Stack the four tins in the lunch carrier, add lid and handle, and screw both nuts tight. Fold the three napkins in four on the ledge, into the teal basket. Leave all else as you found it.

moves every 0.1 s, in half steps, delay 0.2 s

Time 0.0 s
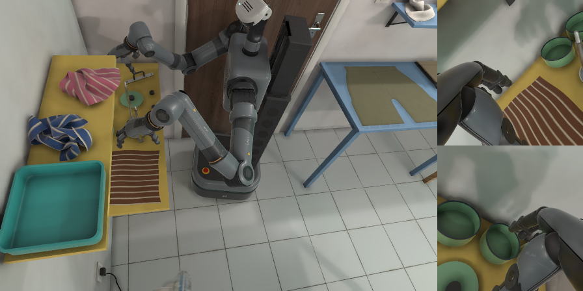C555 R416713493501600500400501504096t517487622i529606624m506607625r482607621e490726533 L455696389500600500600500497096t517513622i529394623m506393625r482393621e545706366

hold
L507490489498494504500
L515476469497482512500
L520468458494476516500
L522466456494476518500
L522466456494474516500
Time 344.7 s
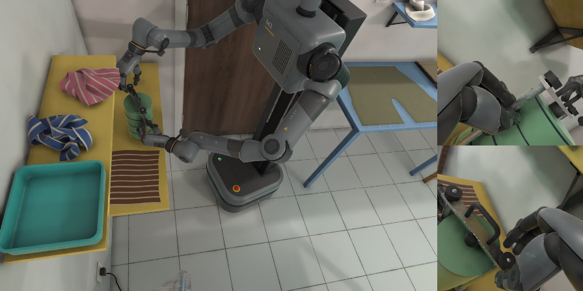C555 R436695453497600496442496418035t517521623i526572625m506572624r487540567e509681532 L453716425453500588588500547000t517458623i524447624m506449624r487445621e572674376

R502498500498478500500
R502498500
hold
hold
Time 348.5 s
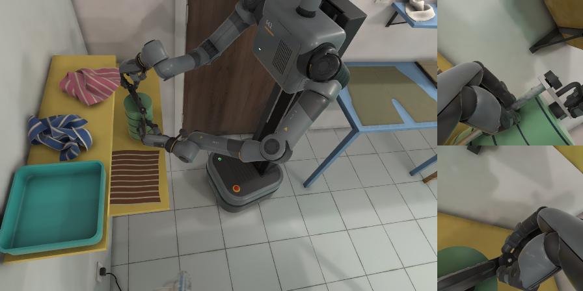C555 R436695453496600502407496537017t516528623i525561624m506562624r486543557e513685506 L453716425453500588588500547000t517458623i524447624m506449624r487445621e572674376

hold
Rt504513497i500495499m500494498
Rt501504499i500498499m500498499
Rt500499500i500501500m500501500
Rt500499500i500501500m500501500
Rt500499500i500502500m500502500
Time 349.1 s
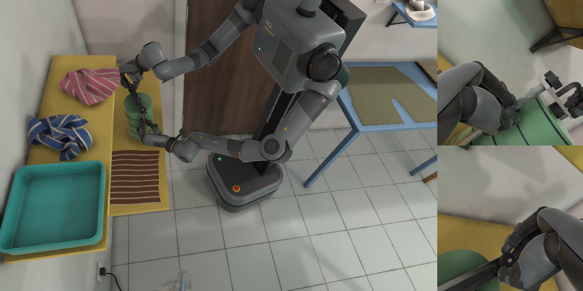C555 R436695453497600502409496541019t515527623i525561624m506563624r486543557e513684505 L453716425453500588588500547000t517458623i524447624m506449624r487445621e571674376

Rt499498500i500502500m500503500
Rt500495500i501507500m500507500r500499502
Rt501494500i501509500m500507500r500499505
Rt501497500r500497507
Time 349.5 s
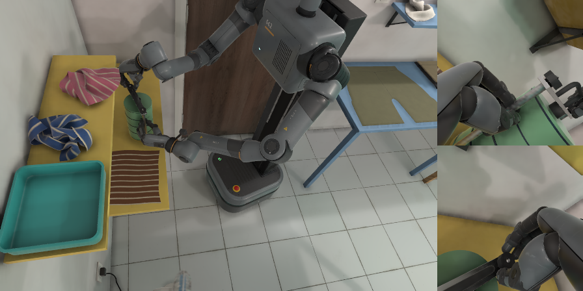C555 R436695453496600502409496541024t515524623i525564624m506565624r486543557e513684505 L453716425453500588588500547000t517458623i524447625m506449624r487445621e571674376

Rt501500500m500503500r500498506
Rr500499505
R502498500t501501500
hold
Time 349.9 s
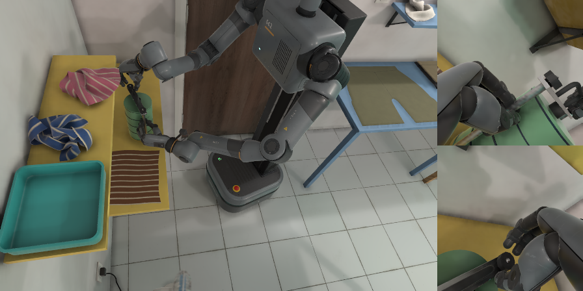C555 R436695453496600502409496541035t516520623i526572624m506572624r487540564e513684505 L453716425453500588588500547000t517458623i524447624m506449624r487445621e571674376

R502496500r500500501
R502494500500498500500
R502496500500484500500
R502500498500470500500
